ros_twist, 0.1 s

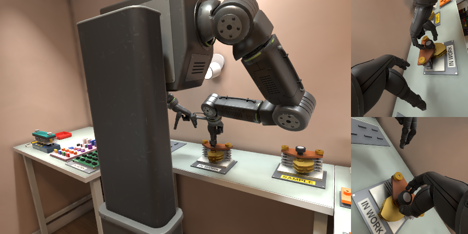R 383 -13 117, 0 -1 -100, 95 30 0, 38, tips 12 14 105, 20 65 105, 6 64 105, -8 34 53, -18 33 47. L 403 138 165, 1 0 -100, -57 82 -1, 81, tips 13 10 103, 20 -89 104, 5 -90 105, -8 -34 56, -18 -33 50. Base. Camera -468 -364 425, 83 53 -20, 52 -85 -8

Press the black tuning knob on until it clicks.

right_twist: {linear: {x: 0.000, y: -0.006, z: 0.051}, angular: {x: 0.00, y: 0.00, z: 0.00}}
right_gripper: {position: 0.038}
right_thumb: {thumb_x: 0.000, thumb_y: 0.000, thumb_z: 0.000}
right_index: {index_x: 0.000, index_y: 0.000, index_z: 0.000}
right_middle: {middle_x: 0.000, middle_y: 0.000, middle_z: 0.000}
right_ring: {ring_x: 0.000, ring_y: 0.011, ring_z: 0.007}
right_little: {little_x: 0.000, little_y: 0.000, little_z: 0.000}
left_twist: {linear: {x: 0.000, y: 0.000, z: 0.000}, angular: {x: 0.00, y: 0.00, z: 0.00}}
left_gripper: {position: 0.081}
left_thumb: {thumb_x: 0.000, thumb_y: 0.000, thumb_z: 0.000}
left_index: {index_x: 0.000, index_y: 0.000, index_z: 0.000}
left_middle: {middle_x: 0.000, middle_y: 0.000, middle_z: 0.000}
left_ring: {ring_x: 0.000, ring_y: 0.000, ring_z: 0.000}
left_little: {little_x: 0.000, little_y: 0.000, little_z: 0.000}
cmd_vel: {linear: {x: 0.000, y: 0.000}, angular: {z: 0.00}}
